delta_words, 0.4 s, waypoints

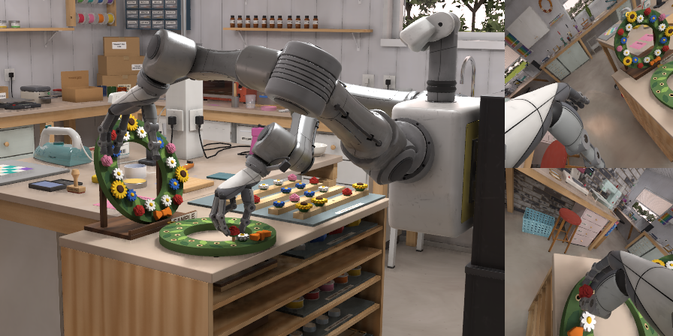R -41 495 1822, 0 100 0, -95 0 -30, 21, tips 16 32 134, 26 69 135, 7 69 135, -11 47 60. L -240 269 1594, 0 100 0, 84 0 -54, 104, tips 9 10 133, 25 -112 135, 6 -113 135, -11 -113 131. Base. Camera 1421, 0 19 98, 100 -1 0

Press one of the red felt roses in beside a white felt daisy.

R down 23 tipaway 0 close 15t500523492i498488496m499489495r500500500 L right 0 B500500500
